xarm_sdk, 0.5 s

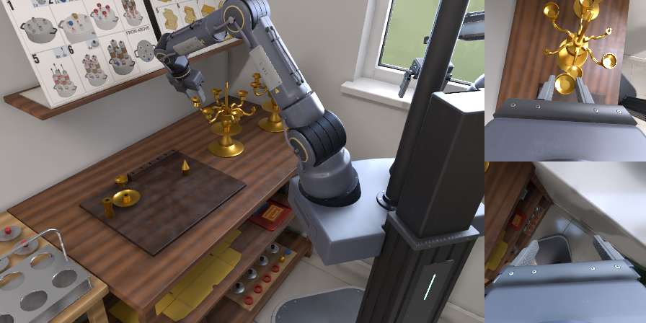R 307 -271 304, 25 -5 -97, -17 -99 0, 110. L 528 428 255, 34 -39 -86, -71 -70 4, 40. Base. Camera -704 604 799, 81 -23 -54, -25 -97 3
right.set_servo_cartesian([306.7, -271.0, 304.0, 179.9, -15.0, -9.9])
right.set_gripper_position(850)
left.set_servo_cartesian([527.7, 428.0, 254.9, 177.4, -30.9, -44.3])
left.set_gripper_position(308)
base.move(0.0, 0.0, 0.0)

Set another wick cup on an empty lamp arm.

right.set_servo_cartesian([307.2, -271.2, 303.8, 179.9, -15.0, -9.9])
left.set_servo_cartesian([618.6, 400.8, 237.5, 179.4, -46.5, -21.3])
left.set_gripper_position(4)
base.move(0.1, 0.0, 0.0)
